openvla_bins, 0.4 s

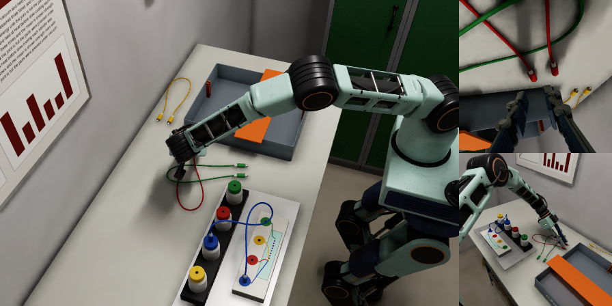R -107 -30 1434, 2 -5 100, -100 -2 1, 28. Base. Camera 1105, 0 -67 -74

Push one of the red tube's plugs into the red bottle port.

128 133 136 128 128 128 51 128 128 128
